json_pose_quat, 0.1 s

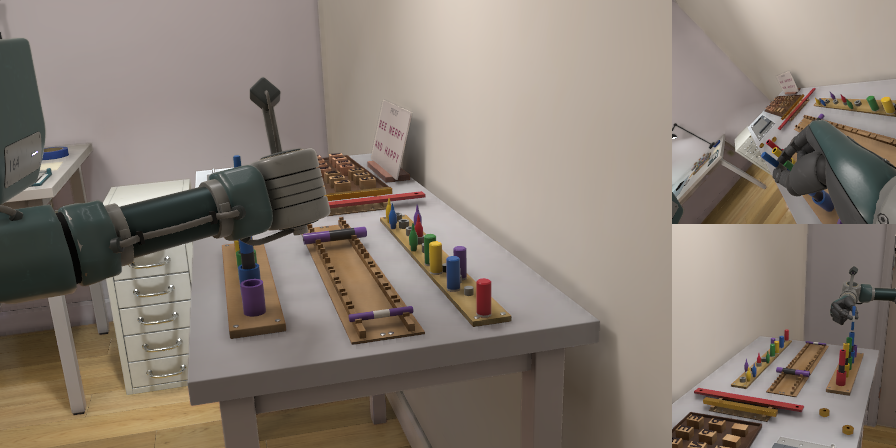R 433 -111 969, -71 66 -24, 69 72 -6, 0, tips 15 37 124, 16 56 125, 7 45 62, -10 43 56, -22 42 51. Base. Camera 526 -985 1177, 3 95 -30, 100 -5 -7
{"arm": {"position": [0.433, -0.111, 0.969], "rotation": [0.579, -0.312, -0.724, -0.206], "gripper": 0.000, "thumb": [0.015, 0.037, 0.124], "index": [0.016, 0.056, 0.125], "middle": [0.007, 0.045, 0.062], "ring": [-0.010, 0.043, 0.056], "little": [-0.022, 0.042, 0.051]}, "base": [0.000, 0.000, 0.000]}

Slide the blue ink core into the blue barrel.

{"arm": {"rotation": [0.579, -0.313, -0.724, -0.205], "thumb": [0.016, 0.046, 0.121], "index": [0.018, 0.046, 0.122], "ring": [-0.011, 0.043, 0.056]}}
